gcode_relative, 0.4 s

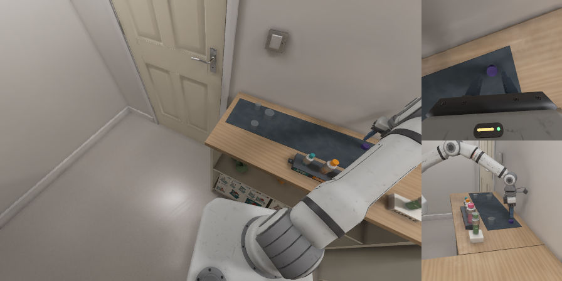R 588 -471 920, 7 -3 -100, -49 -87 0, 44. Base. Camera -6 165 1569, 55 12 -83, 22 -98 0

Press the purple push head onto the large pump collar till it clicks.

G91 G1 X-0.1 Y-0.5 Z-7.7
